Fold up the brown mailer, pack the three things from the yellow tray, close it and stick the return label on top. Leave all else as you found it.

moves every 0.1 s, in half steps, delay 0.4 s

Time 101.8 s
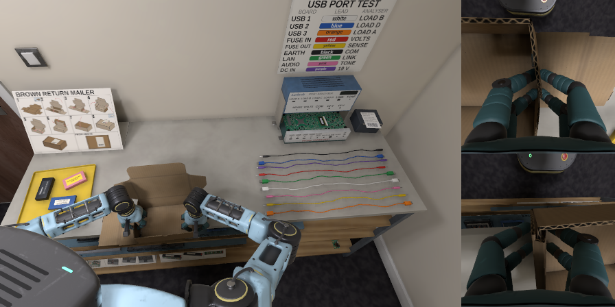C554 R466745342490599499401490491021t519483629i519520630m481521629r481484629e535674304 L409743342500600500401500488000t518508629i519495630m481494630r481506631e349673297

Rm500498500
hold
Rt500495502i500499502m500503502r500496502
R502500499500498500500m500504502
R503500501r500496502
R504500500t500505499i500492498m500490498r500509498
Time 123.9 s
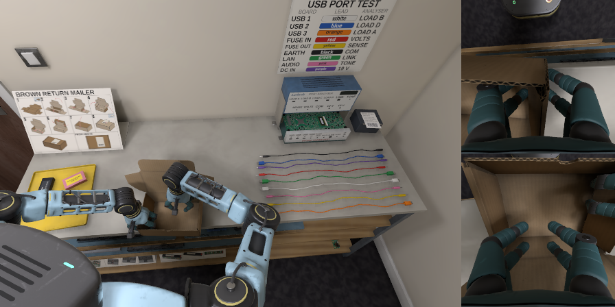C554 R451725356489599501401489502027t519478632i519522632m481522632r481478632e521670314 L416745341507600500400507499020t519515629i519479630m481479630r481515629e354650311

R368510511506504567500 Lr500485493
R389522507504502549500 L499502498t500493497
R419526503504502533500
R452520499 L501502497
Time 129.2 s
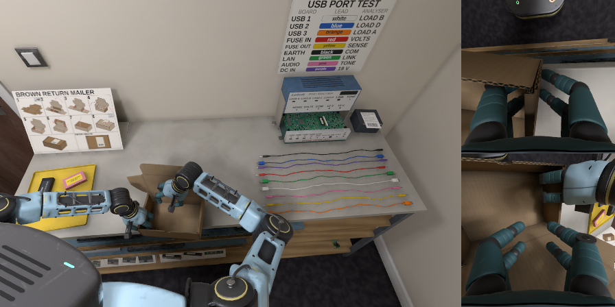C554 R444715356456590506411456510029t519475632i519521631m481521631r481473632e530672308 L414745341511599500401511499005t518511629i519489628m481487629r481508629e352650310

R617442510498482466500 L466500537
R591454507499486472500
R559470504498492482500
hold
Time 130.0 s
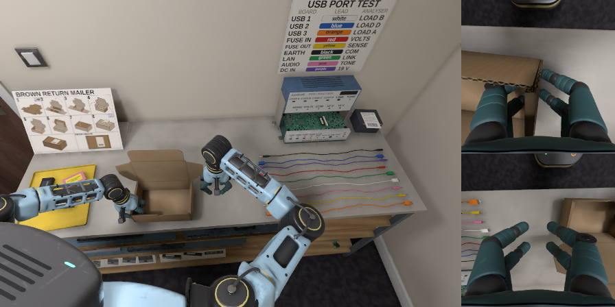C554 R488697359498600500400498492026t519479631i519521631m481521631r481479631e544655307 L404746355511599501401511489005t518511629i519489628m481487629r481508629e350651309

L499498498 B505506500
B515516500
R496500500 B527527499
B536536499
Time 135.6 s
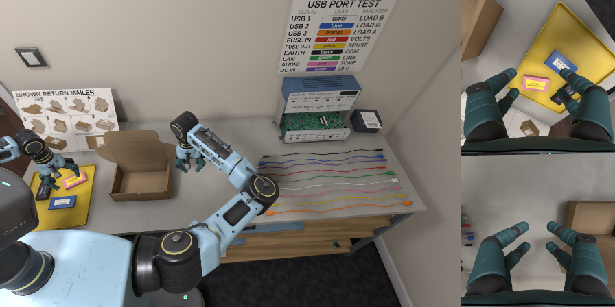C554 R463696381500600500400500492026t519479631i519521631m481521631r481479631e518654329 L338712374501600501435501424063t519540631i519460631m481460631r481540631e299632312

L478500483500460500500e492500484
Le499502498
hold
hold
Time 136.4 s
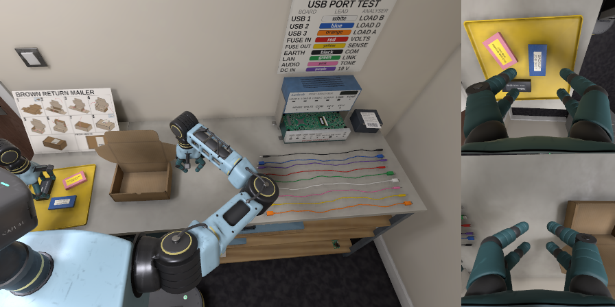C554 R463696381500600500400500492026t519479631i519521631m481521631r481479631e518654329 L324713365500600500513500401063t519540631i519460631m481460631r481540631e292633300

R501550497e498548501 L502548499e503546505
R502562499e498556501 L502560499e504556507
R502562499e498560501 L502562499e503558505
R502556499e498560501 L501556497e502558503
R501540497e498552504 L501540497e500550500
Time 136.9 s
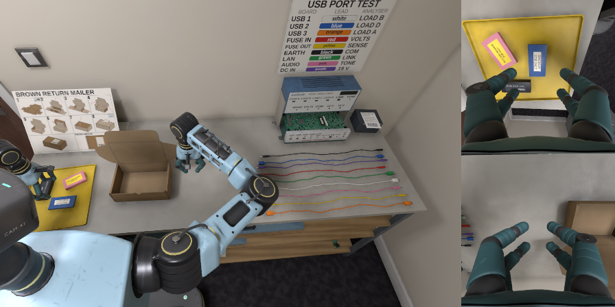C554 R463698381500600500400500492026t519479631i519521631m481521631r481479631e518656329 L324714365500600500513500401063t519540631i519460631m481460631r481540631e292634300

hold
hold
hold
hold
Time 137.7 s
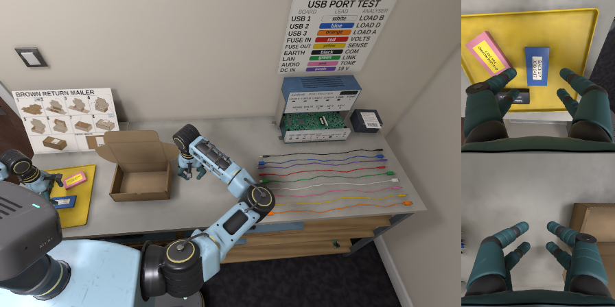C554 R463710381500600500400500492026t519479631i519521631m481521631r481479631e518669329 L324727365500600500513500401063t519540631i519460631m481460631r481540631e292647300

L501576497
L501560497
L501536497
hold
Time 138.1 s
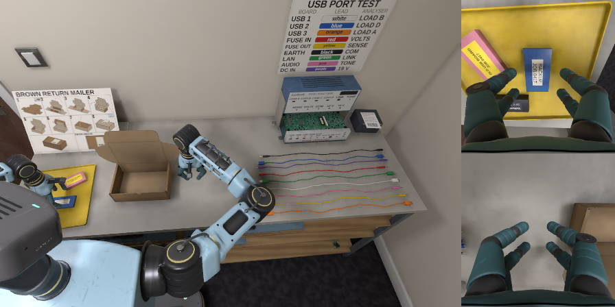C554 R463710381500600500400500492026t519479631i519521631m481521631r481479631e518669329 L324736365500600500513500401063t519540631i519460631m481460631r481540631e293649302

hold
hold
hold
Lt500495500i500505500m500505500r500495500
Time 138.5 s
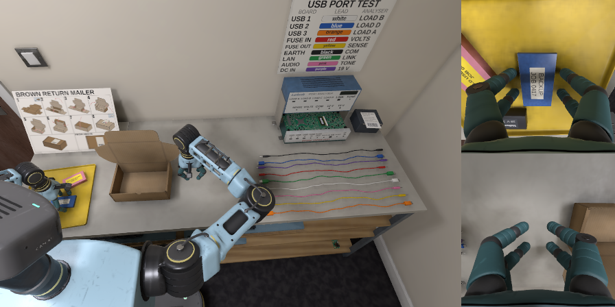C554 R463710381500600500400500492026t519479631i519521631m481521631r481479631e518669329 L324745365500600500513500401063t519540631i519460631m481460631r481540631e295653305

hold
Lt500495500i500505500m500505500
Lt500495500i500505500m500505500r500495500
Lt500495500i500505500m500505500r500495500
Lt500498500i500505500m500505500r500495500
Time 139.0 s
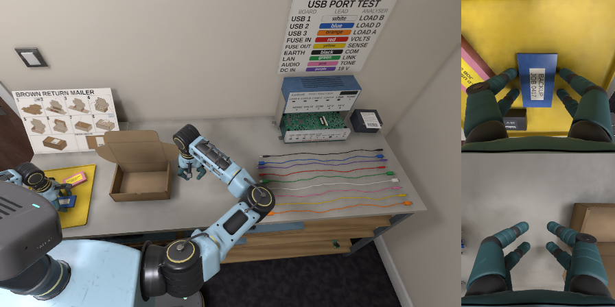C554 R463710381500600500400500492026t519479631i519521631m481521631r481479631e518669329 L324745365500600500513500401059t519538631i519462631m481462631r481538631e295653305

Lt500498500i500503500m500503500r500497500
Lt500493499i500511499m500511498r500489498
Lt500487497i500519496m500519496r500482496
Lt500486497i500521495m500521495r500479495
Li500521495m500521495
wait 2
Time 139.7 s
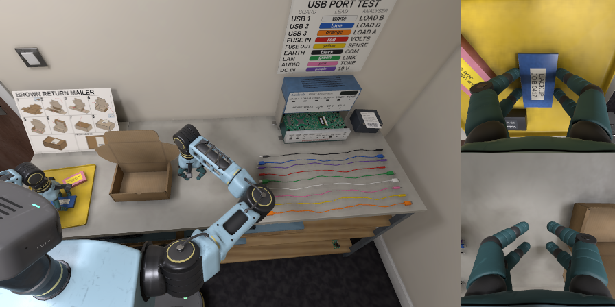C554 R463710381500600500400500492026t519479631i519521631m481521631r481479631e518669329 L324745365500600500513500401049t519533631i519467631m481467631r481533631e294653305

hold
L501492497
L501478497
L502458499
L502436499
Re498500501 L501426497e493474485
L501426497
L501440497
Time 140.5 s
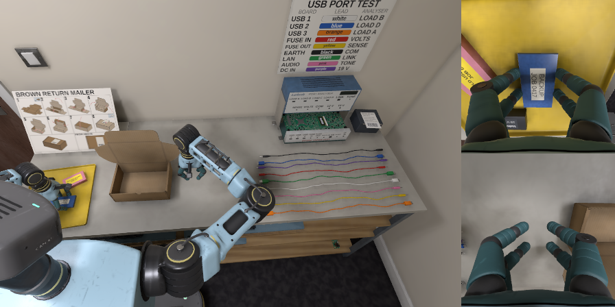C554 R463710381500600500400500492026t519479631i519521631m481521631r481479631e518669329 L324745365500600500513500401048t519532631i519467631m481467631r481532631e294653305

hold
hold
hold
hold
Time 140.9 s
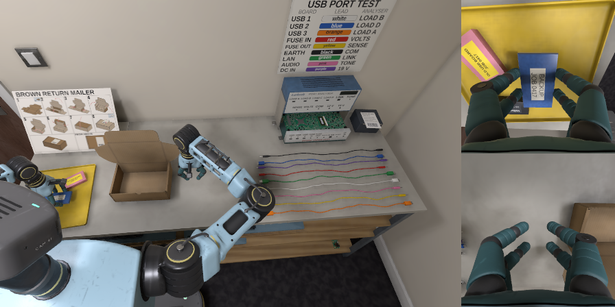C554 R463710381500600500400500492026t519479631i519521631m481521631r481479631e518669329 L324733365500600501513501401048t519532631i519467631m481467631r481532631e292648301

L514476508498524501500
L529454517498550501500
L549438531500582500500
L564438538500604500500
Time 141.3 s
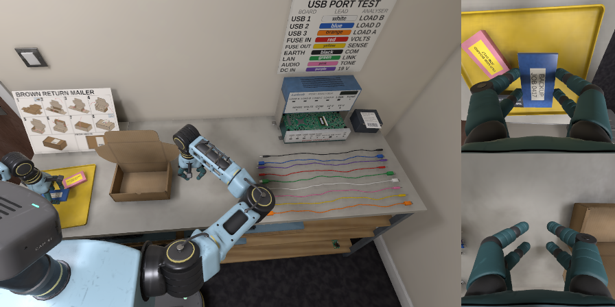C554 R463710381500600500400500492026t519479631i519521631m481521631r481479631e518669329 L324730365500600500513500401048t519532631i519467631m481467631r481532631e292648301

L573454542500618500500e537478560
L575472546500626500500
L575488546500628500500
L578496546500628500500
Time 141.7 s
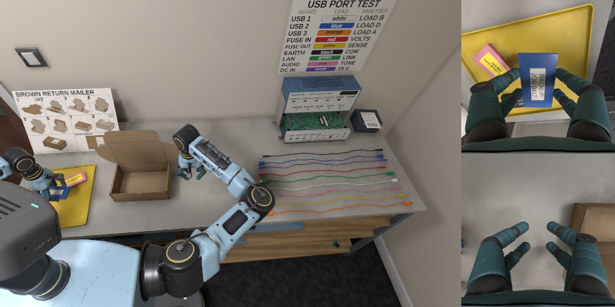C554 R463710381500600500400500492026t519479631i519521631m481521631r481479631e518669329 L327725368500600500492500400048t519532631i519467631m481467631r481532631e293647303

L584498545500626500500e559500569
L597498544502618499500
L620500539502588499500
L645500530502556499500
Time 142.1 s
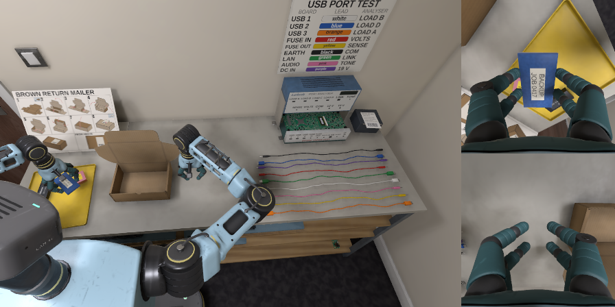C554 R463710381500600500400500492026t519479631i519521631m481521631r481479631e518669329 L339719375500600500432499427048t519532631i519467631m481467631r481532631e299644312

L664500526e608504577
L672502521e619506572
L671504519e630510566
L663512517e628520552
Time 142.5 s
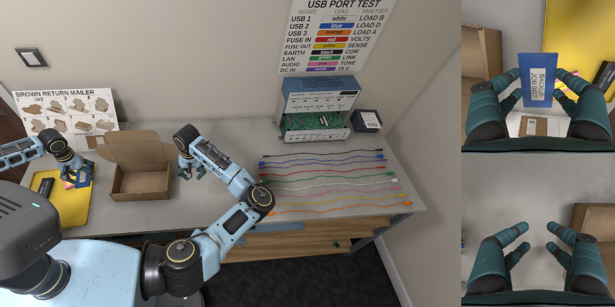C554 R463710381500600500400500492026t519479631i519521631m481521631r481479631e518669329 L353719382500600499402500482048t519532631i519467631m481467631r481532631e309644323

L624540511e605534537
L581572506e579544522
L539596502
L513606499
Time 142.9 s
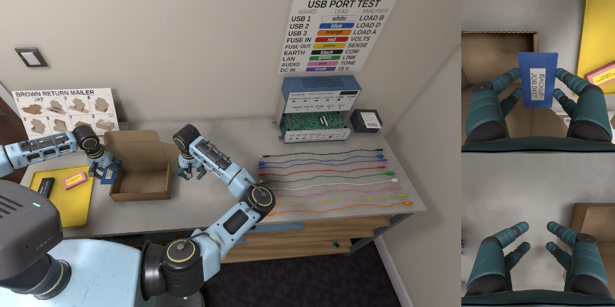C554 R463711381500600500400500492026t519479631i519521631m481521631r481479631e518669329 L383720387499600499400499494048t519532631i519467631m481467631r481532631e332646337

L501594497
L496578498
L496558498
L496544498
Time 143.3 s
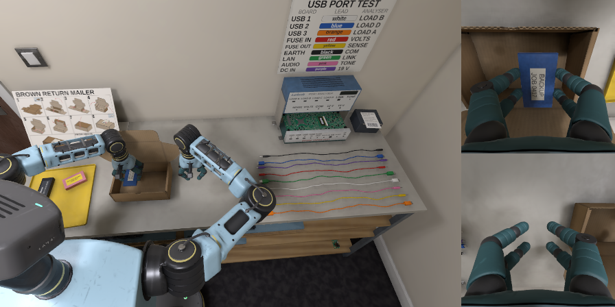C554 R464711381500600500400500492026t519479631i519521631m481521631r481479631e518669329 L397731388499600499400499494048t519532631i519467631m481467631r481532631e343654340

L498526497
hold
L496504498
hold
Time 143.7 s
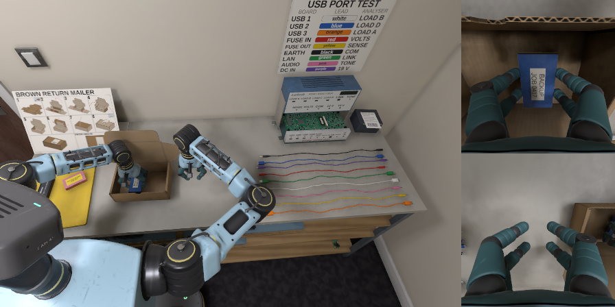C554 R463711381500600500400500492026t519479631i519521631m481521631r481479631e518669329 L397743388500600499400500494048t519532631i519467631m481467631r481532631e346660339

hold
Lt500490498i500516497m500516497r500485497
Lt500497499i500505499m500505499r500495499
Lt500501500i500499500m500499500r500501500
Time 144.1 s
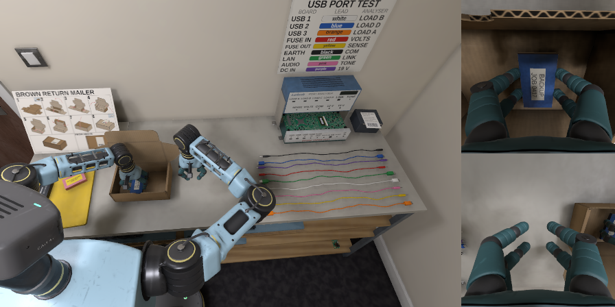C554 R464710381500600500400500492026t519479631i519521631m481521631r481479631e518669329 L397746388500600500400500494048t519532631i519467631m481467631r481532631e346661339

Lt500503500i500497500m500497500r500503500
Lt500505500i500495500m500495500r500505500
Lt500506500i500495500m500495500r500506500
Lt500504500i500495500m500495500r500506500
Li500496500m500496500r500505500
Li500497500m500497500r500502500
Lr500499500
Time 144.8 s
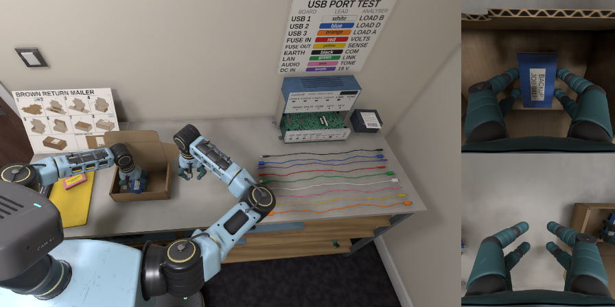C554 R463711381500600500400500492026t519479631i519521631m481521631r481479631e518669329 L397746388500600500400500494056t519536631i519464631m481464631r481535631e346661339

L499494498r500499500
L499470498
L499438498i500501500m500501500e490464504
L498402497i500502500m500502500e480442503
L492378495
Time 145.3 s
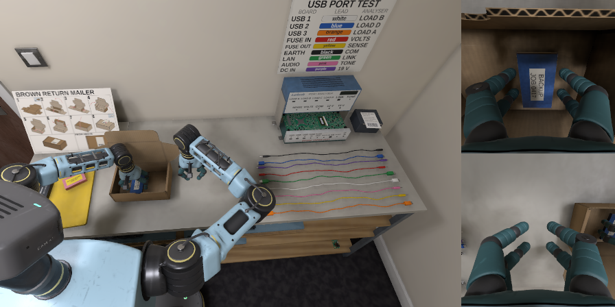C554 R463711381500600500400500492026t519479631i519521631m481521631r481479631e518669329 L397746388500600500400500494063t519539631i519459631m481460631r481540631e346661339

L457380491
L414396487
L361430480
L321460476e368472442
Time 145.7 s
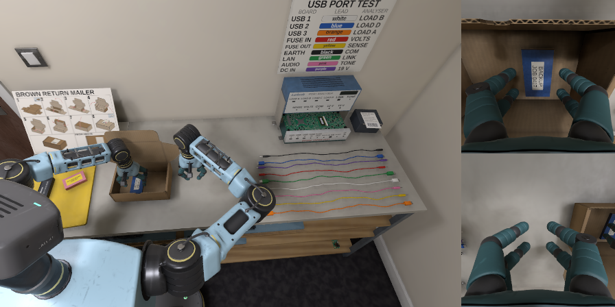C554 R464711381500600500400500492026t519479631i519521631m481521631r481479631e518669329 L397734389500600500400500494062t519539631i519460631m481460631r481539631e342653339

L297482472e366480427
L288492473
L287504474498498501500
L287516478498496501500
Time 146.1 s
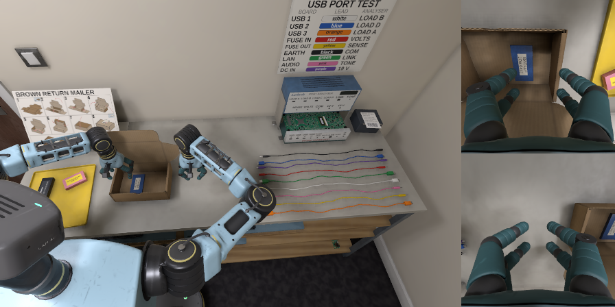C554 R464711381500600500400500492026t519479631i519521631m481521631r481479631e518669329 L383721387500600501400500494061t519539631i519461631m481461631r481539631e332647337

L287526483498494501500e425518424
L290532483498494501500e443518434
L303532485499494503500e458516446
L322530485499494503500e470518459
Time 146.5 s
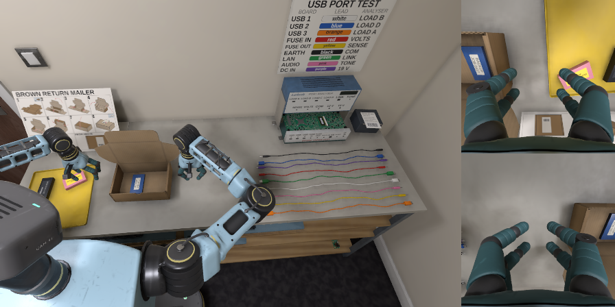C554 R463710381500600500400500492026t519479631i519521631m481521631r481479631e518669329 L351720384501600501400501493061t519539631i519461631m481461631r481539631e310645324

L354522489e482516474
L389516491499496503500e492510486
L432510492
L466504495
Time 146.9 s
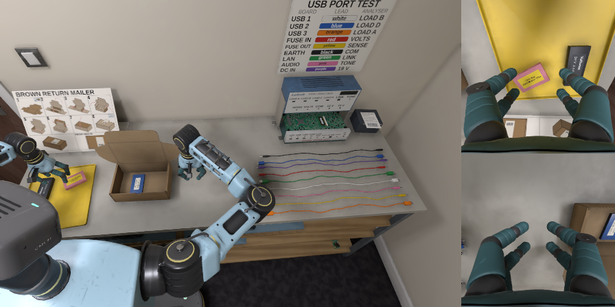C554 R463711381500600500400500492026t519479631i519521631m481521631r481479631e518669329 L318725382501600500400501490061t519539631i519461631m481461631r481539631e299647312

hold
hold
hold
hold
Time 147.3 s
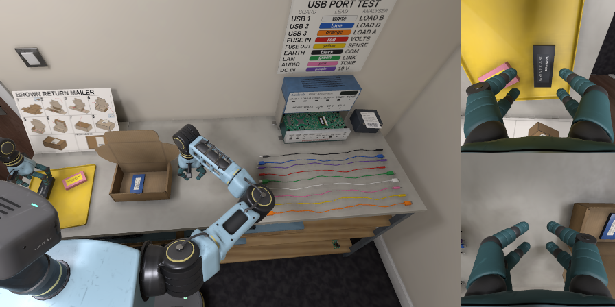C554 R463710381500600500400500492026t519479631i519521631m481521631r481479631e518669329 L301727381501600500401501488061t519539631i519461631m481461631r481539631e296649308

L496524498t500497500i500504500m500504500r500497500
L493550497t500493499i500510499m500510499r500490499
L493572497t500497500i500504500m500504500r500496500
L495578496t500492500i500511499m500511499r500488499
L498568497t500502501i500498501m500497501r500502501
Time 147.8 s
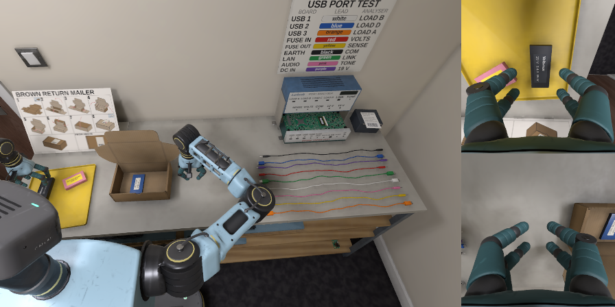C554 R463710381500600500400500492026t519479631i519521631m481521631r481479631e518669329 L300728381500600500401500488061t519538631i519461631m481461631r481539631e296649308

L500552496
L501530497
Li500497500m500497500r500503500
hold
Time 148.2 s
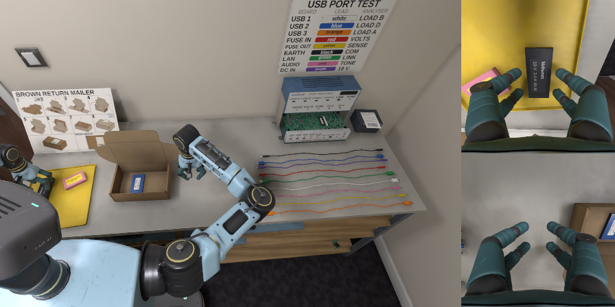C554 R463710381500600500400500492026t519479631i519521631m481521631r481479631e518669329 L299738381500600499401500488046t519532631i519469630m481469631r481531631e297653310

hold
hold
Lt500495500i500505500m500505500r500495500
hold
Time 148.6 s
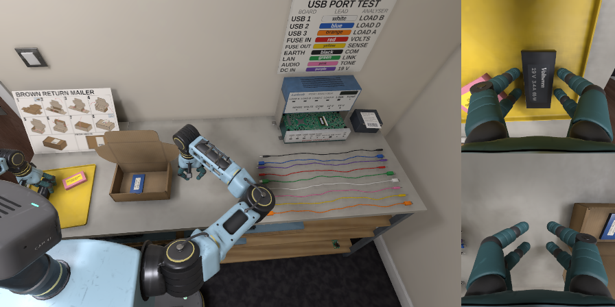C554 R463710381500600500400500492026t519479631i519521631m481521631r481479631e518669329 L299744381500600500401500488054t519536631i519465631m481465631r481535631e299656311

Lt500495500i500505500m500505500r500495500
Lt500495500i500505500m500505500r500495500
Lt500495500i500505500m500505500r500495500
Lt499500500i500502500m500505500r500495500
Lt500497499i500505499m500505499r500495499
Lt500492498i500513497m500512497r500488497
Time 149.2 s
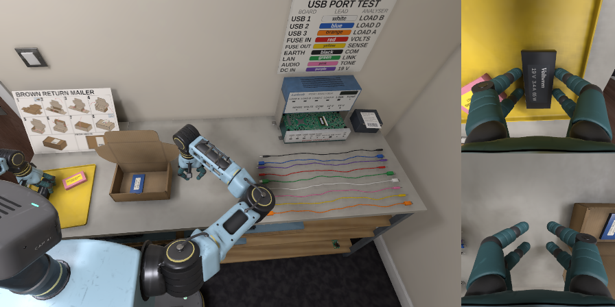C554 R463710381500600500400500492026t519479631i519521631m481521631r481479631e518669329 L299744381500600500401500488046t519531631i519469631m481468631r481531631e299656311

Lt500486496i500520494m500519494r500480494
Lt500486497i500521494m500521494r500479494
Lt500487497
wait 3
L501490497
L501478497
L502460499
L502442499e493474493
L502432499e493468493
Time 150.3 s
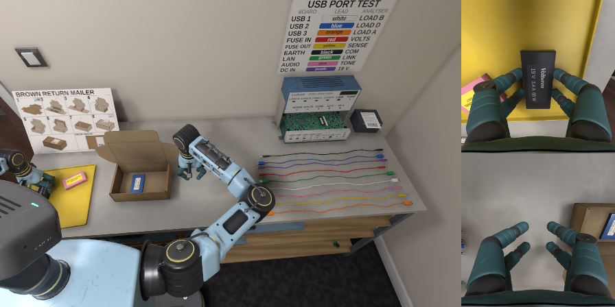C554 R463710381500600500400500492026t519479631i519521631m481521631r481479631e518669329 L299744381500600500401500488040t519528631i519471631m481472631r481528631e299656311

L501432497e493472493
L502446496
L501466497
hold
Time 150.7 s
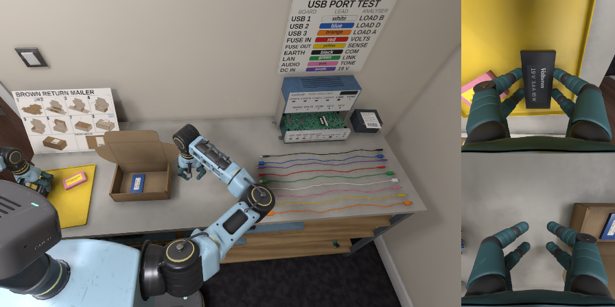C554 R463710381500600500400500492026t519479631i519521631m481521631r481479631e518669329 L299738381500600500401500488040t519528631i519471631m481472631r481528631e297653309

L502492499
hold
hold
hold
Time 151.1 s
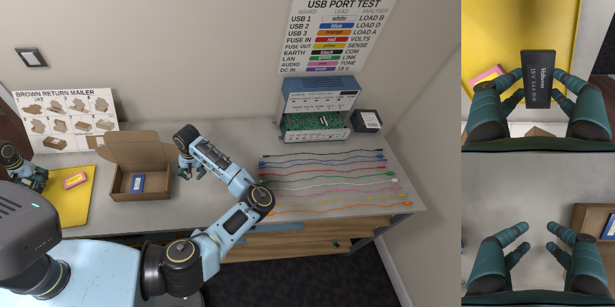C554 R463710381500600500400500492026t519479631i519521631m481521631r481479631e518669329 L299730381500600500401500488040t519528631i519471631m481472631r481528631e296650308

hold
hold
L503496498
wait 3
L524480497
L549462500
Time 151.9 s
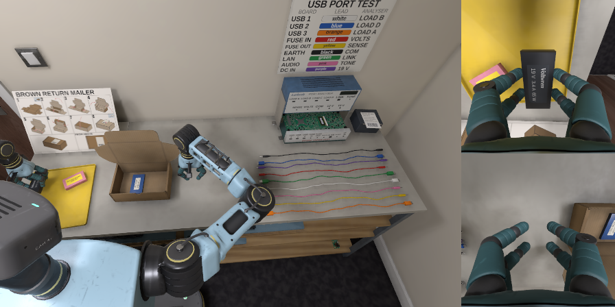C554 R463710381500600500400500492026t519479631i519521631m481521631r481479631e518669329 L299730381500600500401500488040t519528631i519471631m481472631r481528631e296650308

L590440501500502500500
L624434503500504500500
L661446507500506500500e527476540
L686468508500506500500e543476558
L703486509499506498500
